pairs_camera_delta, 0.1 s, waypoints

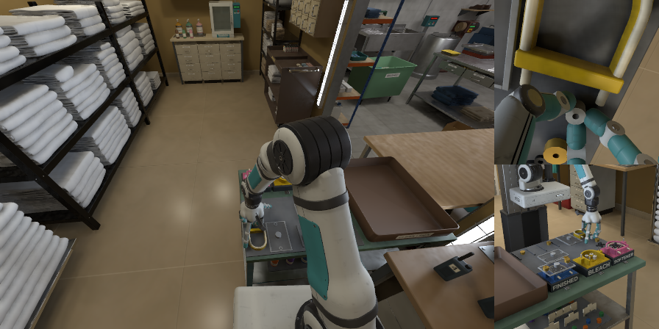R 21 263 874, 0 72 70, -85 -36 38, 15, tips 0 -15 147, 110 -36 131, 9 12 147, -10 13 147, -111 -36 131. Base. Camera 1673, 0 -72 -70

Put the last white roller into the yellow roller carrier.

position x=+0 y=+0 z=+0 rotation rx=+0.0 ry=-0.3 rz=+0.1 grip=-15 thumb thumb_x=+0 thumb_y=+2 thumb_z=-2 index index_x=-2 index_y=+1 index_z=+2 middle middle_x=-2 middle_y=-2 middle_z=-1 ring ring_x=+1 ring_y=-2 ring_z=-1 little little_x=+2 little_y=+1 little_z=+1 | base forward=+0 left=+0 turn_left=+0.0
